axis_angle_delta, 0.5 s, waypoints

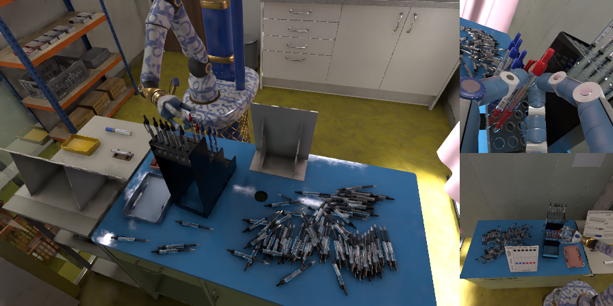R 508 212 297, 42 91 -6, 91 -42 3, 6, tips 0 -18 147, 7 4 146, -5 4 147. Base. Camera 1039 642 858, -60 -33 -73, -41 91 -7

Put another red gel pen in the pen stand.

position: 0.0 -0.1 -2.7; rotation: -0.81 0.59 -0.03 0.1; gripper: 0.0; thumb: 0.0 0.6 -0.2; index: -0.6 -0.4 -0.4; middle: 0.7 -0.5 -0.4
base: 0.0 0.0 0.0
